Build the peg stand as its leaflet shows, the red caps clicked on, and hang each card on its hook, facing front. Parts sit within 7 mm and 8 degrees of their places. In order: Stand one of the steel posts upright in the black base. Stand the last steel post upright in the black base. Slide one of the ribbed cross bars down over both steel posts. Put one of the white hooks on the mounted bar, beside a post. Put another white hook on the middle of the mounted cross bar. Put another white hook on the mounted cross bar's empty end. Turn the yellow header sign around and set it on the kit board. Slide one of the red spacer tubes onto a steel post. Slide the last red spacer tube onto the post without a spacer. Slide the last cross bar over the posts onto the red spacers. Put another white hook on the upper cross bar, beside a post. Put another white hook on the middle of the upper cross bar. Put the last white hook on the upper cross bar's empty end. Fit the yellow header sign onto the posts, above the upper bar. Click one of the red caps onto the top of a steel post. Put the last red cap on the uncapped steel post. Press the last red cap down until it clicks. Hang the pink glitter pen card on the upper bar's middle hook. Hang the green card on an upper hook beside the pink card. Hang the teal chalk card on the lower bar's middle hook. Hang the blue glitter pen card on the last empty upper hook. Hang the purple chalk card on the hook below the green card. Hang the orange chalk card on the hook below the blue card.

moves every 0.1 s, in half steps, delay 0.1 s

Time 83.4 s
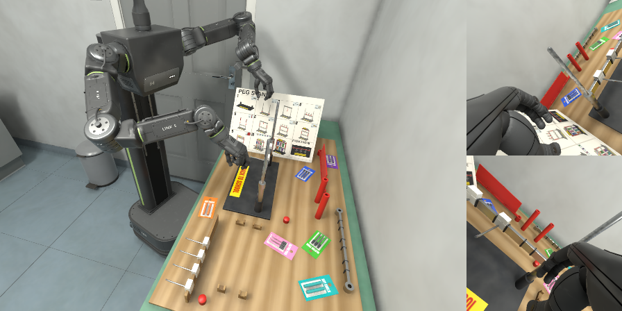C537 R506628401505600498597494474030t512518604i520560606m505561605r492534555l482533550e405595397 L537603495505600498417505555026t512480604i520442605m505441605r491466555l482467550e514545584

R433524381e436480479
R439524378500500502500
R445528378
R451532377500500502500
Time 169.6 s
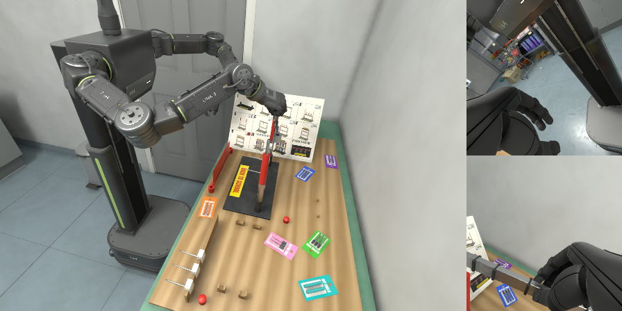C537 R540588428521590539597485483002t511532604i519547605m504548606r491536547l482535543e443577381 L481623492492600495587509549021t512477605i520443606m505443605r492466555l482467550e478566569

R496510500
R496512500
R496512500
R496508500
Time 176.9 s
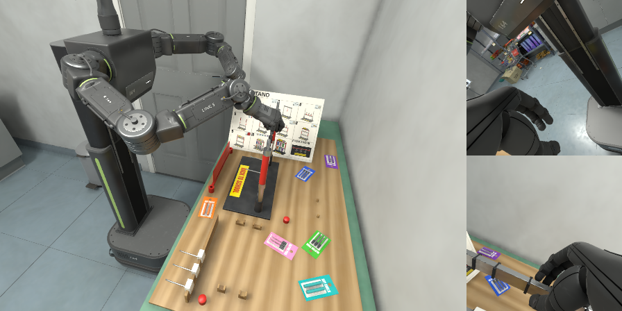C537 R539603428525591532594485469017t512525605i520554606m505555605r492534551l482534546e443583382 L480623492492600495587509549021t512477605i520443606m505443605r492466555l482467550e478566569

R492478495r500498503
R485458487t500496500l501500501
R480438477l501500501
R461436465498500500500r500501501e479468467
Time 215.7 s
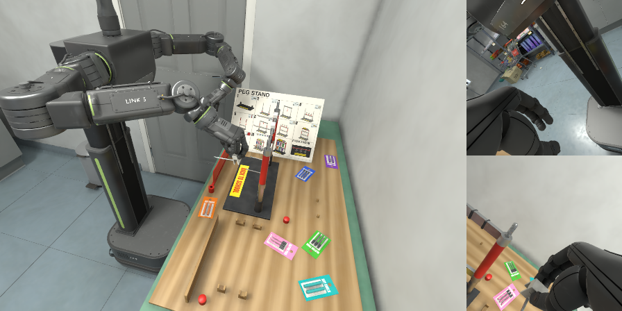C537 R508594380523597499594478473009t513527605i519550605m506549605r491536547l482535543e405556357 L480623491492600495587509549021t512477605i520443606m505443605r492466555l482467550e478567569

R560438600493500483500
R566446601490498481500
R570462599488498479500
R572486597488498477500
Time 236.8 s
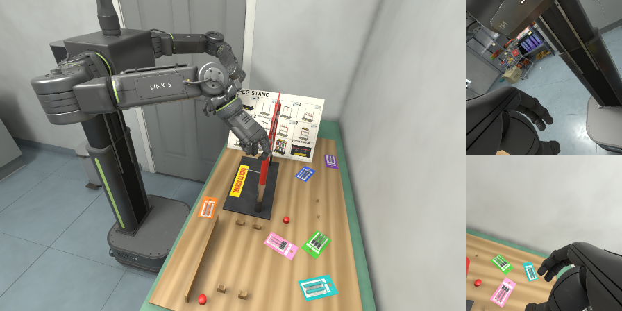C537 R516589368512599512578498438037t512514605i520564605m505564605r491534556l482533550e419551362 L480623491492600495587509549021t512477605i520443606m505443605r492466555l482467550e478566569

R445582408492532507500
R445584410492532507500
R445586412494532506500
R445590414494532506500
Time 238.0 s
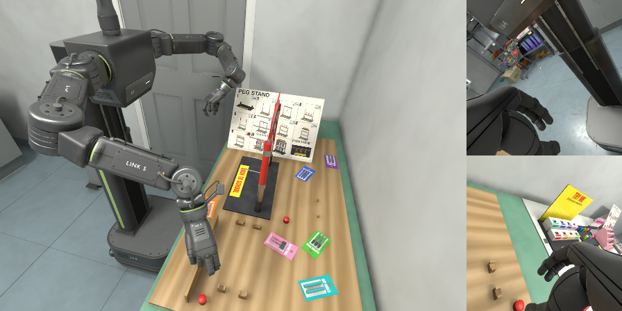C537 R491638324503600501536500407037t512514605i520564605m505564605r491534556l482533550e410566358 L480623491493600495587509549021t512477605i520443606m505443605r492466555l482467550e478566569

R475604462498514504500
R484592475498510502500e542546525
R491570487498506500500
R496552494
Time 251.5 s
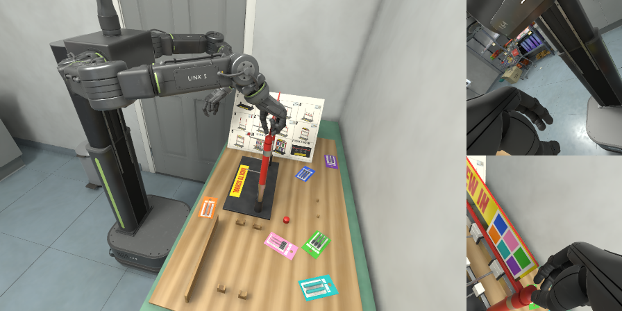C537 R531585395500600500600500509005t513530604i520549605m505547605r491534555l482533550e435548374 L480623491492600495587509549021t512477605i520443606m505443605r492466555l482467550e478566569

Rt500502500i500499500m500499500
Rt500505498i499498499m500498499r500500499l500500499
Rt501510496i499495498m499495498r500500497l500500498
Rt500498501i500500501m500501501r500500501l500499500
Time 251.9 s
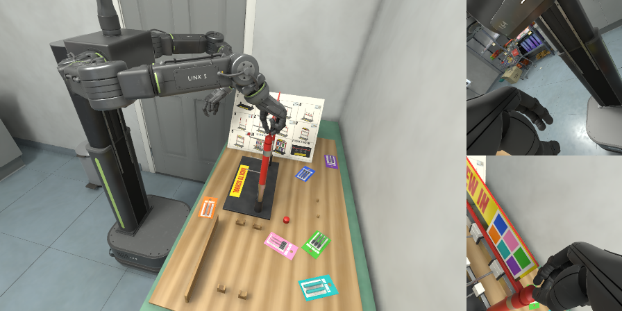C537 R531585395500600500600500509000t513537602i519546604m505544604r491534554l482533549e435548374 L480623491492600495587509549021t512477605i520443606m505443605r492466555l482467550e478566569

Rl500500501
Rr500500502
R496502500
R494506500498500498500
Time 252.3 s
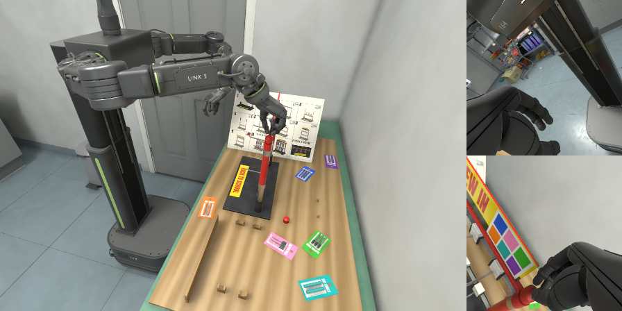C537 R531586395500600500600500509002t513532604i520547606m505547605r492534556l482533550e435548374 L480623491492600495587509549021t512477605i520443606m505443605r492466555l482467550e478566569

R494508500
R496510500
R498508502
R498508502
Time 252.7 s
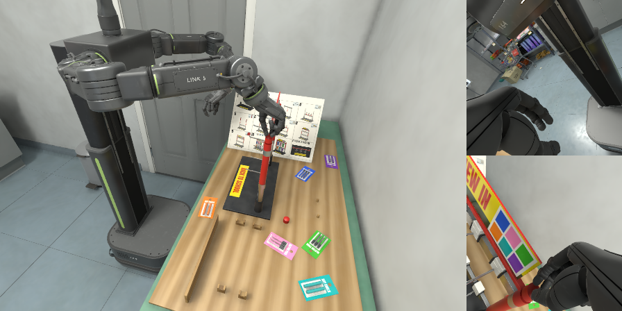C537 R531587394500600500600500509002t513532604i520547606m505547605r492534556l482533550e435548373 L480623491492600495587509549021t512477605i520443606m505443605r492466555l482467550e478566569

R498508502
R496510502m500502501
R498498500
R498498500
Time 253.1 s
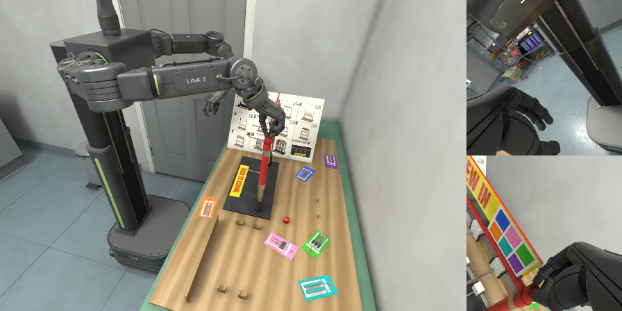C537 R531588395501600499600499509002t513532605i520547606m505545604r492534556l482533550e435549373 L480623492493600495587509549021t512477605i520443606m505443605r492466555l482467550e478566569

R498498500m500504502
hold
hold
hold
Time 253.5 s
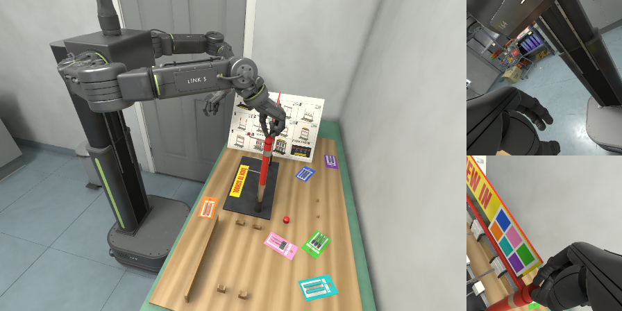C537 R531587395500600499600500509003t513532605i520547606m505547605r492534556l482533550e435549373 L480623491492600495587509549021t512477605i520443606m505443605r492466555l482467550e478566569

hold
R498506502
R498512502
R498518502m501503502
R496522500
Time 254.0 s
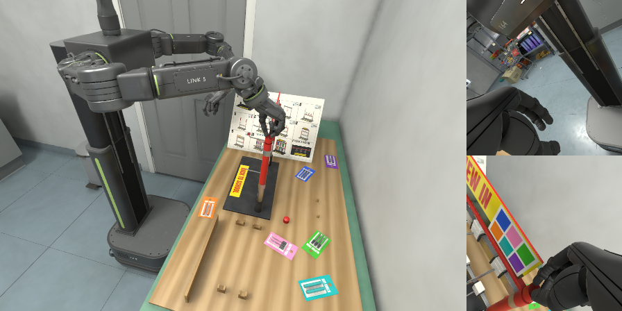C537 R531588395501600499600499509002t513531605i520547606m505545604r492534556l482533550e435549373 L480623492493600495587509549021t512477605i520443606m505443605r492466555l482467550e478566569

R498524500
R498526498m501506504
R500528498
R498530498
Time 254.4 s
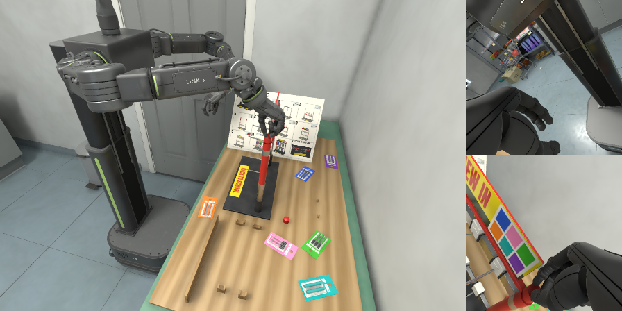C537 R530588395501600499600499509003t513531605i520547606m505545603r492534556l482533550e435549373 L480623492493600495587509549021t512477605i520443606m505443605r492466555l482467550e478566569

Rm501507505
Rt500502500
Rm500508507
Rm500509507
Rt500503499m500508507
R500532496t500503499m501510507
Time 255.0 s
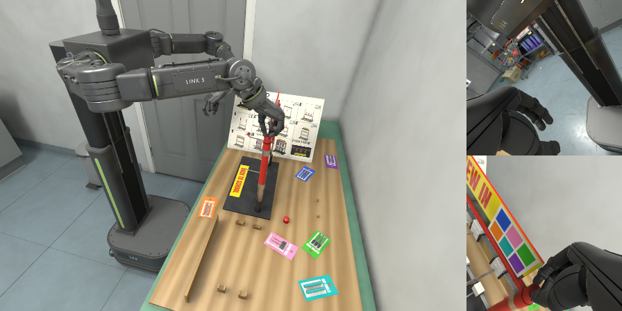C537 R530588395502600499600498509003t512530605i520547606m505544603r492534556l482533550e435550373 L480623492493600495587509549021t512477605i520443606m505443605r492466555l482467550e479566569

Rm501511508
Rm501512508
Rt500504499m501513508
R498534496m501514508
R498536496t500505499m501515509
Rm502516509
R498538496
Rt500505498m502517508
Rm502518508
R500538496t500505498
Rm501518509
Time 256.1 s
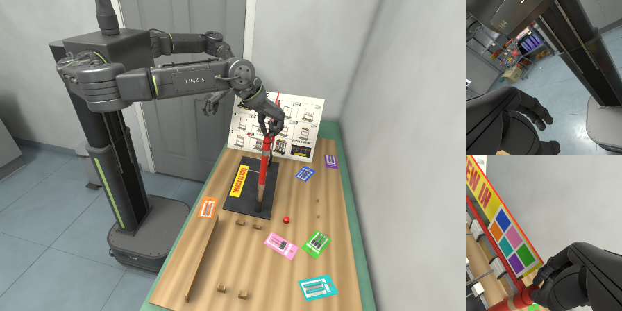C537 R530588395502600499600498509002t512531604i520547606m505544603r492534556l482533550e435550373 L480623492493600495587509549021t512477605i520443606m505443605r492466555l482467550e479566569

Rt500505499
Rm501518509
R500538496m501519509
hold
Rt500505499m502519509
hold
Rm502519509
Rm502519509
R500520496m502520509
R500488496t500505499
R502472496
R500474498t501500500m501517506
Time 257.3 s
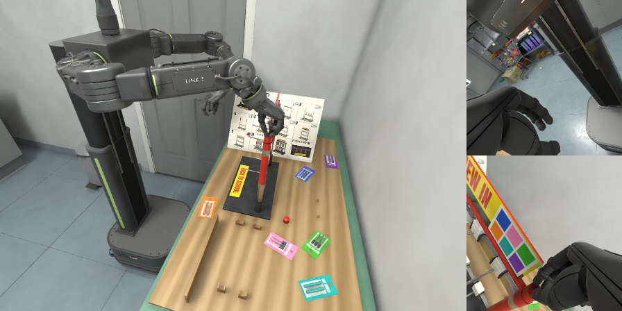C537 R530587395501600499600499509000t512534604i520547606m506548606r492534556l482533550e435549373 L480623492493600495587509549021t512477605i520443606m505443605r492466555l482467550e479566569

Rt500496501m500500499
Rm499487495
Rm499485495
Rm499490496
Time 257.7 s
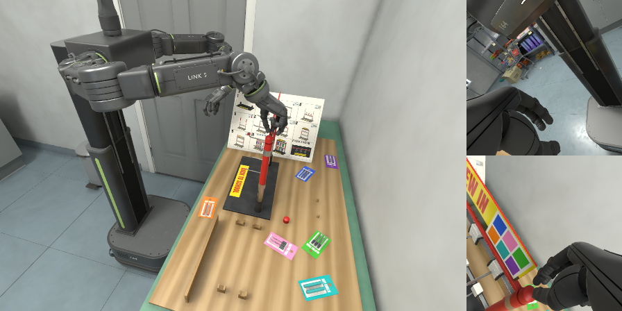C537 R531584395500600499600500509006t513533604i520547606m506557610r492534556l482533550e435548373 L481623491492600495587509549021t512477605i520443606m505443605r492466555l482467550e478566569

Rt500499500
Rt500494500i500505500m500503499
Rt500489500i500510500m500510500
Rt500485500i500514500m500514500
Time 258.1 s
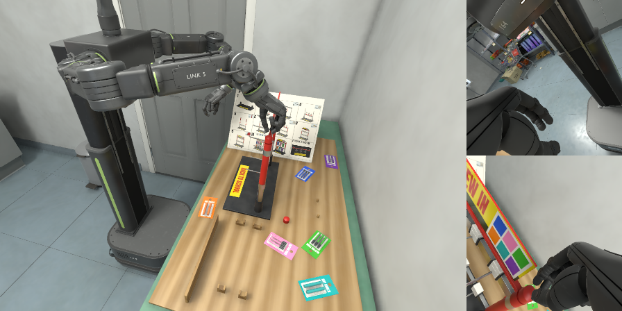C537 R531584395500600499600500509004t513531605i520548606m506548606r492534556l482533550e435548373 L481623491492600495587509549021t512477605i520443606m505443605r492466555l482467550e478566569

Ri500511500
hold
hold
hold
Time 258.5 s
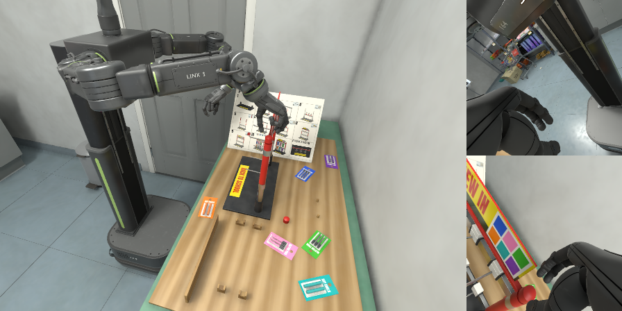C537 R530584395500600499600500509033t512516605i520562606m506562606r492534556l482533550e435548373 L480623491493600495587509549021t512477605i520443606m505443605r492466555l482467550e478566569

hold
R498504500
R498510500
R498518500
R498524500
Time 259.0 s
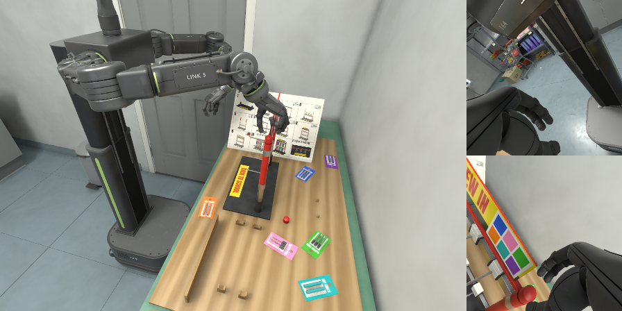C537 R531585395500600499600500509033t512516605i520562606m506562606r492534556l482533550e435549373 L480623491492600495587509549021t512477605i520443606m505443605r492466555l482467550e478566569

R498526500
R498524500
R498518500502500500500
R498512500
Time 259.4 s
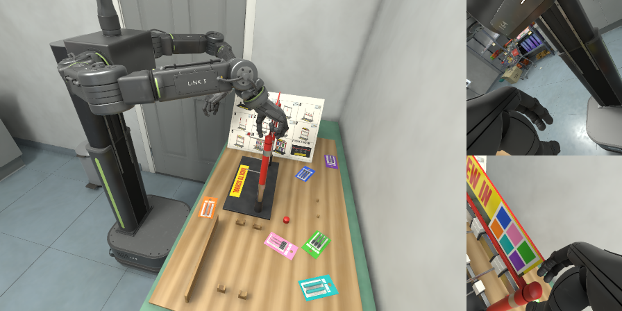C537 R531589394500600500600500509033t512516605i520562606m506562606r492534556l482533550e435551373 L480623491492600495587509549021t512477605i520443606m505443605r492466555l482467550e478566569

R498508500
hold
hold
hold
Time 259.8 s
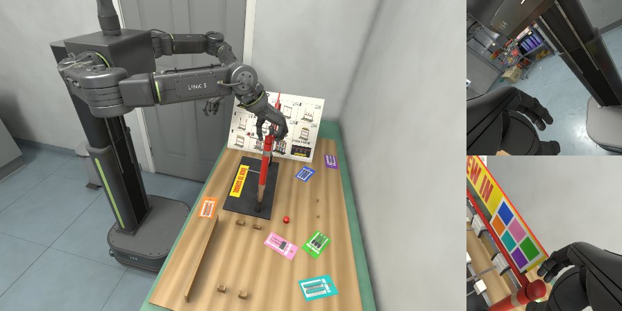C537 R531591394500600500600500509033t512516605i520562606m506562606r492534556l482533550e435551373 L480623491492600495587509549021t512477605i520443606m505443605r492466555l482467550e478566569

Rt500506500i500494500m500494500
hold
Rt500506500i500494500m500494500
Rt500505500i500494500m500494500
Rt500505500i500494500m500494500
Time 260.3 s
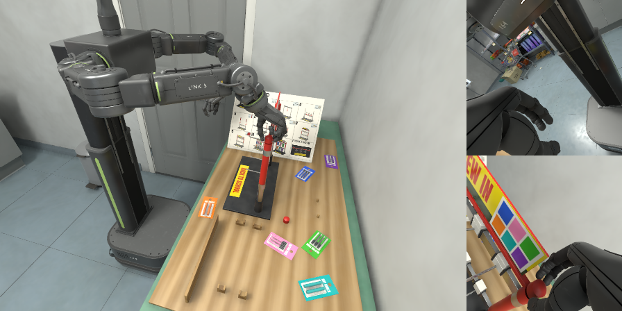C537 R531591394500600500600500509022t513521605i520557606m506557606r492534556l482533550e435551373 L480623491492600495587509549021t512477605i520443606m505443605r492466555l482467550e478566569

Rt500504500i500494500m500494500
Rt500502499i500498499m500498499
Rt501510497i499495498m499496497r500500499l500500499
Rt502518494i499491497m499493496r500500497l500500498
Rt502522492i498489496m499490495l501500498
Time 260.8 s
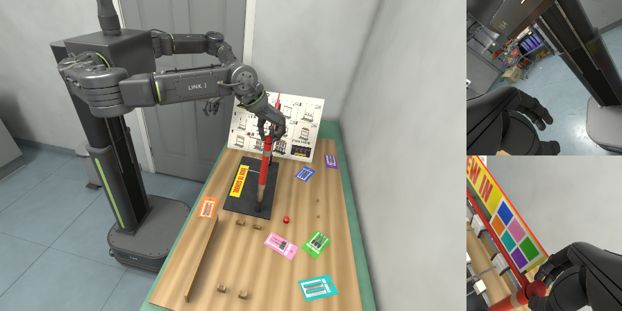C537 R531591394500600500600500509016t513523605i520553606m505552605r492534555l482533550e435551373 L481623491492600495587509549021t512477605i520443606m505443605r492466555l482467550e478566569

Rm500491496l501501498
Ri498488496m500491496r500500498l501501498
Rr500500498
Rr500500498l500500498
hold
Rr500500498l500500498
hold
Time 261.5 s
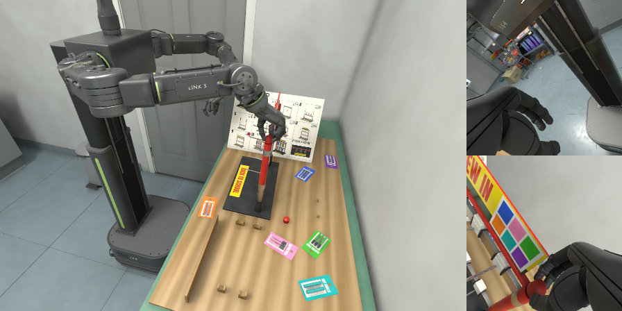C537 R531591394500600500600500509014t513525604i521553606m505551605r492534550l482534545e435551373 L480623491492600495587509549021t512477605i520443606m505443605r492466555l482467550e478566569

R496494502
R496492502r500501498l500501498
R496490502
hold
hold
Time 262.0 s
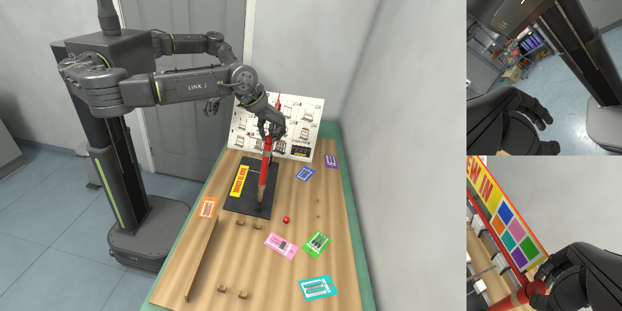C537 R531591394500600500600500509014t513525604i521553606m505551605r492535548l482535543e435551372 L481623491492600495587509549021t512477605i520443606m505443605r492466555l482467550e478566569

R496494502t502515495i498491497m500493497r500501500
Rt500505499i499497499m500498499
R496484502t500499500i500501500m500501500r500499500
R496468502t500499500i500501500m500501500r500499500
R496454502t500499500i500502500m500502500e505478510
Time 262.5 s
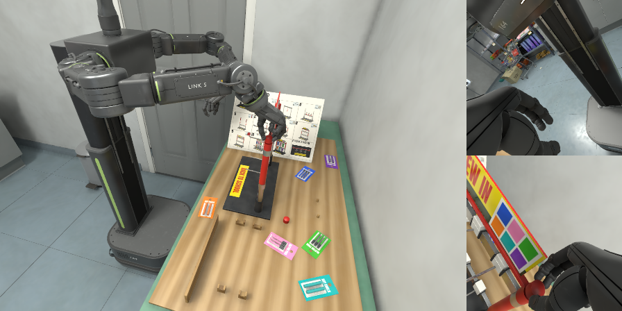C537 R531589394500600501600500509017t512524604i521554606m505553605r492534548l482535543e435550373 L480623491492600495587509549021t512477605i520443606m505443605r492466555l482467550e478566569

R498450502t500497500i500504500m500504500r500500501l500500501
R498456500t500491500i500509500m500510500r500500503l500499503
R498466500t500491500i500509500m500510500r500499503
Rr500499505l501499504
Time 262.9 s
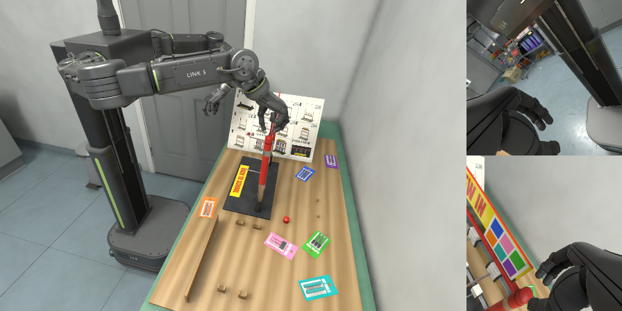C537 R531582394500600500600500509028t512519604i521560606m505559605r492534549l482534544e435547374 L480623491492600495587509549021t512477605i520443606m505443605r492466555l482467550e478566569

Ri499503500l500500503
R496496500r500501503
Rm500501500r500500502l500500501
Rr500500502l501499502
hold
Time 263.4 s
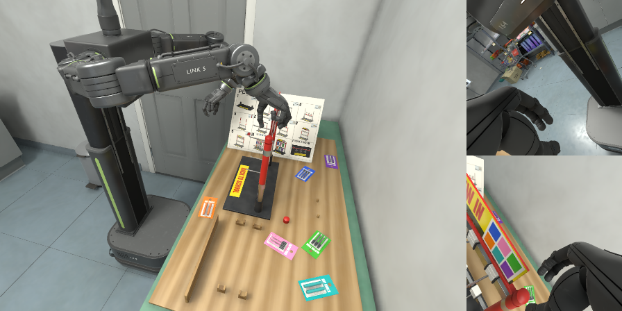C537 R531580394500600500600500509038t512514604i520564606m505565605r492533555l482533548e435546374 L480623491492600495587509549021t512477605i520443606m505443605r492466555l482467550e478566569

Rl500500501 B501497502
Rl500500501 B504489510
B509476520
R500502494 B514464530
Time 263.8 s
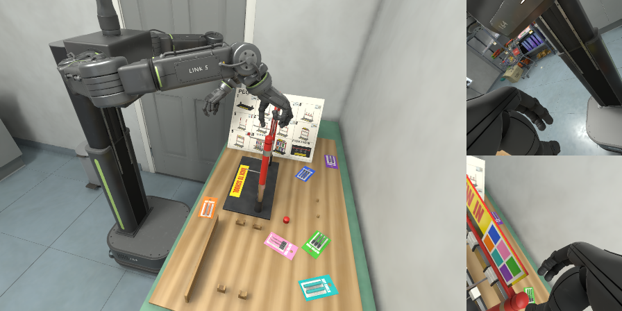C537 R533580395500600500599500511038t512514604i520564606m505565605r492533556l482533550e437546373 L481623491493600495586509551021t512477605i520443606m505443605r492466555l482467550e478566568

B518455538
B522448544
B524443548
B524441550
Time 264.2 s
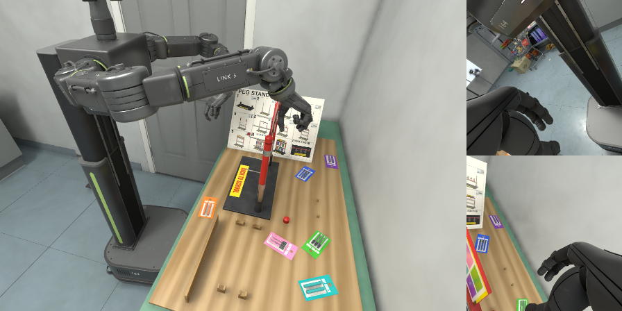C537 R547580391500600501597500522038t512514604i520564606m505565605r492533556l482533550e452547360 L483623480493600494579509560021t512477605i520443606m505443605r492466555l482467550e472566559

B523443548
B522448544
B519455539
B514463531
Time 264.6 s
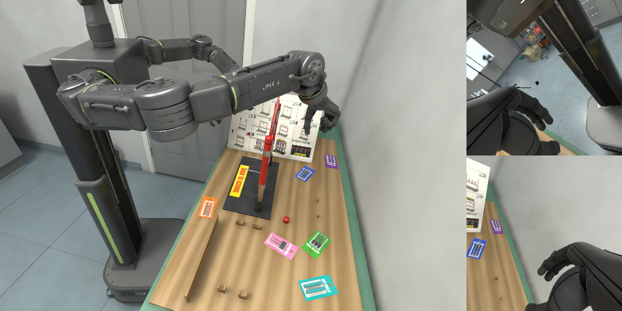C537 R563580389500600501593500536038t512514604i520564606m505565605r492533556l482533550e474546346 L488623469494600494570509571021t512477605i520443606m505443605r492466555l482467550e465566545

B509475521
B505488510
hold
hold
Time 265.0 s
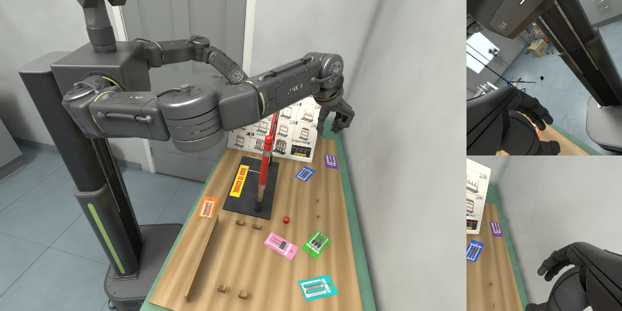C537 R569580389500600501591500541038t512514604i520564606m505565605r492533556l482533550e485546340 L490623465494600493566509575021t512477605i520443606m505443605r492466555l482467550e462566539

hold
hold
hold
hold
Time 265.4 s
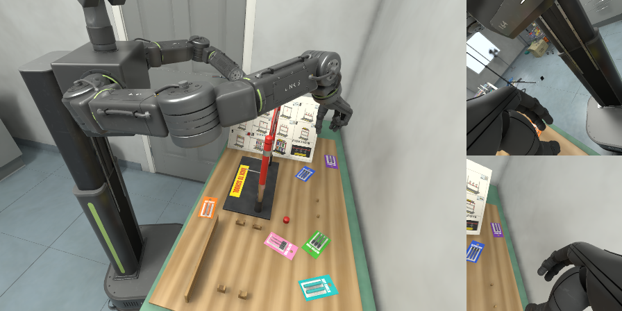C537 R569580390500600500591500540038t512514604i520564606m505565605r492533556l482533550e485546340 L490623466494600493566509574021t512477605i520443606m505443605r492466555l482467550e463566539

hold
hold
hold
hold
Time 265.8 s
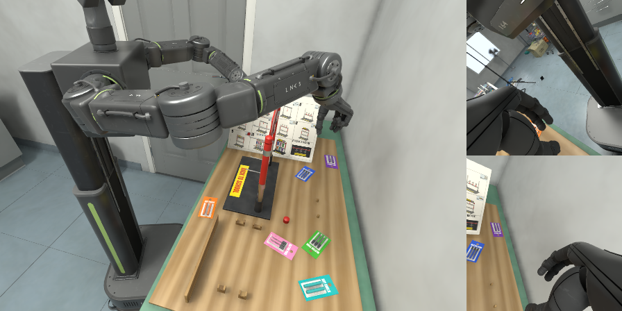C537 R569580390500600500591500540038t512514604i520564606m505565605r492533556l482533550e485546340 L490623466494600493566509574021t512477605i520443606m505443605r492466555l482467550e463566539

hold
R496494498500494500500
R496492496500488500500
R492518495502478500500
R489556491502470500500
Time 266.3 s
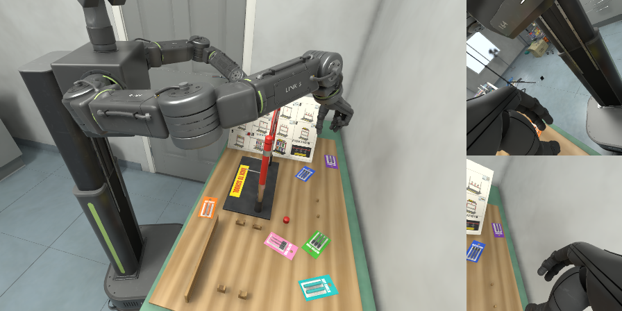C537 R569579390500600500590500544038t512514604i520564606m505565605r492533556l482533550e485547340 L490623466494600493566509574021t512477605i520443606m505443605r492466555l482467550e463566539

R487592487502464500500
R485612485502464502500
R483622485502464502500e501564488
R481624487502464500500e499564490
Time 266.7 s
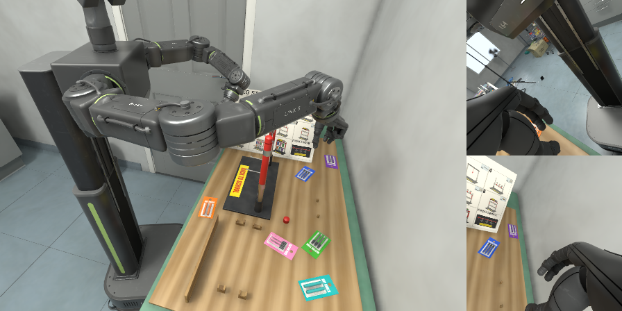C537 R567595388499600501579500561038t512514604i520564606m505565605r492533556l482533550e484557336 L490623466494600493566509574021t512477605i520443606m505443605r492466555l482467550e463566539

R477624490502464500500e498564494
R477624490502466498500e498566498
R475626490500466498500
R475624490500464498500
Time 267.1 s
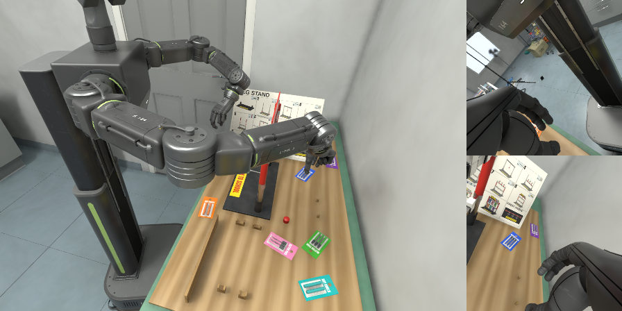C537 R564616386499600502564499577038t512514604i520564606m505565605r492533556l482533550e483568335 L490623466494600493566509574021t512477605i520443606m505443605r492466555l482467550e463566539

R473624492500464500500
R473624494498464500500
R471622494498464498500
R472618496498464498500
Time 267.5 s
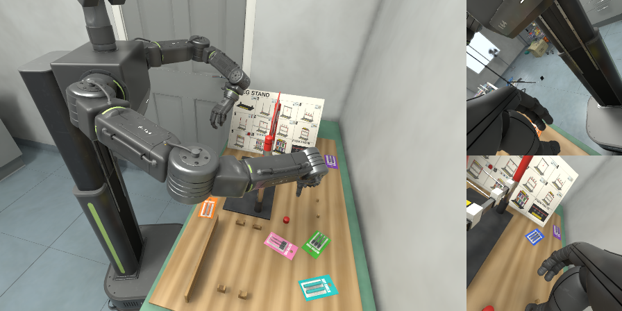C537 R560638384499600501546499589038t512514604i520564606m505565605r492533556l482533550e483580338 L490623466494600493566509574021t512477605i520443606m505443605r492466555l482467550e463566539

R476606496498468498500e505554542
R480590498498474498500
R484568499498480498500
R490548501500486498500
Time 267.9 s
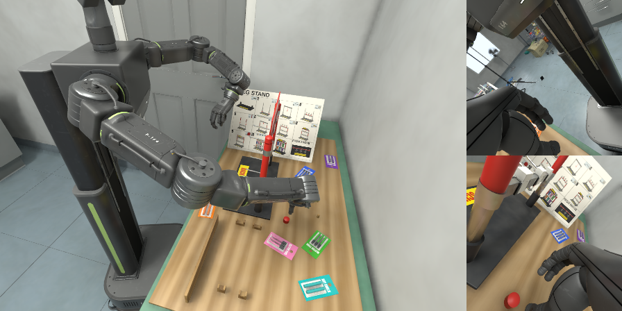C537 R556656384499600500530500596038t512514604i520564606m505565605r492533556l482533550e484589344 L490623466494600493566509574021t512477605i520443606m505443605r492466555l482467550e463566539

R492528501
hold
hold
R498498500
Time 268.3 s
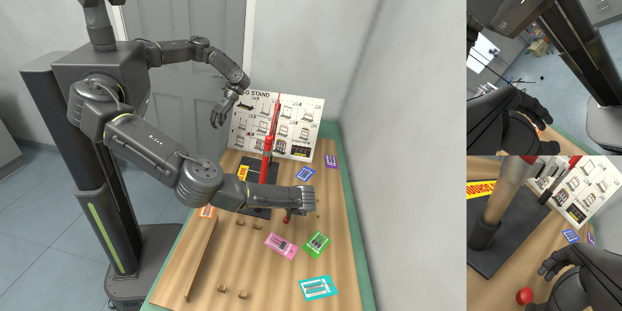C537 R556661384500600501525499597038t512514604i520564606m505565605r492533556l482533550e484591346 L490623466494600493566509574021t512477605i520443606m505443605r492466555l482467550e463566539

hold
hold
hold
R498512500498500500500t500502500i500498500m500499500
R498526502t501509499i500494499m500496499r500500499l500500499
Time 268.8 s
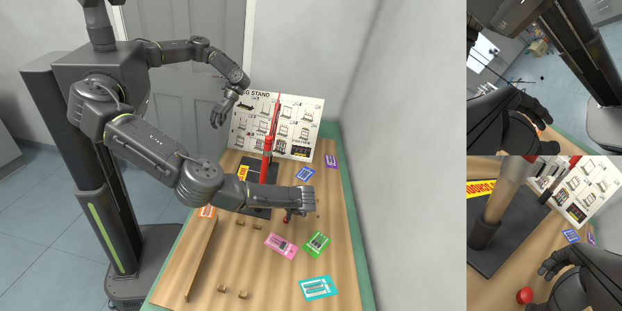C537 R556661384500600500525500597038t512514604i520564606m505565605r492533556l482533550e485591347 L490623466494600493566509574021t512477605i520443606m505443605r492466555l482467550e463566539

R498536502t500502500i500498500m500499500r499500500l500500499
R498534502500500498500t501509499i500495499m500495499r500501499
R498528502t500498500i500502500m500500501r500500501l500500501
R496522500
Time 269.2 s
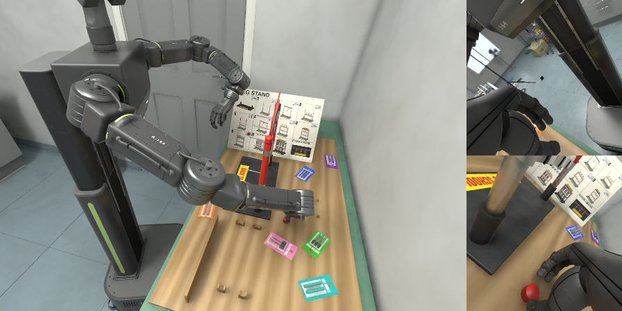C537 R556666384500600500525500597029t513519604i520561605m505562605r492534555l482533549e485594351 L490623466494600493566509574021t512477605i520443606m505443605r492466555l482467550e463566539

R496512500
Ri500501500
hold
Rt500502500i500498500m500496499
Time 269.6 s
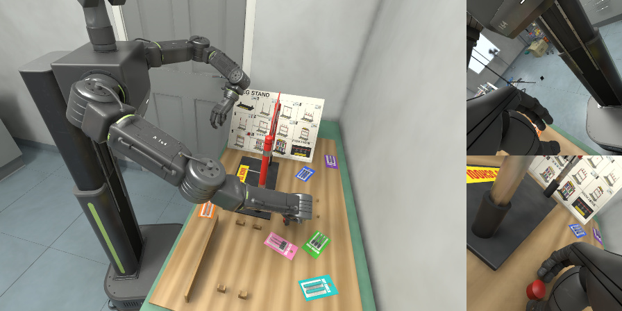C537 R556669384500600500525500597032t513517604i520562605m505562606r492533556l482533550e485596353 L490623466494600493566509574021t512477605i520443606m505443605r492466555l482467550e463566539

Rt500504500i500495500m500494499
hold
Rt500503500i500495500m500495500
Rt500503500i500495500m500496500
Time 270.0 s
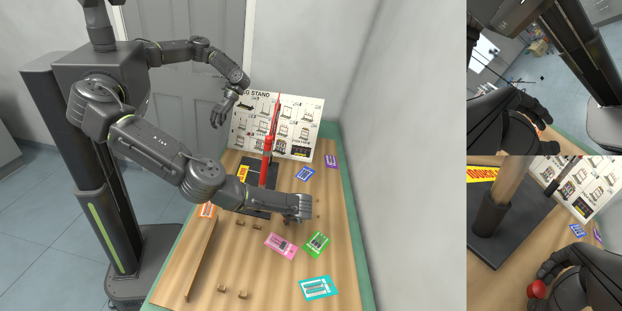C537 R556670384500600500525500597024t513521604i520558605m505557605r492533556l482533550e485596353 L490623466494600493566509574021t512477605i520443606m505443605r492466555l482467550e463566539

Ri500495500m500496500
Rt500503500i500495500m500496500
Rt500499500i500495500m500496500
Rt500501500i500499500m499500500r500500499
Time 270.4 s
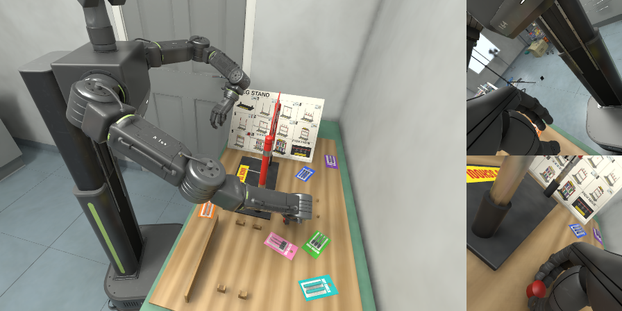C537 R556669384500600500525500597018t513522604i520553606m505552605r492533556l482533550e485596353 L490623466494600493566509574021t512477605i520443606m505443605r492466555l482467550e463566539

Rt500509498i499497499m500498499l500500499
Rt501518495i499494497m500495497r500500497l500500498
Rt502521493i499491496m500491496l501500498
Rt502519494r500500497l501500498
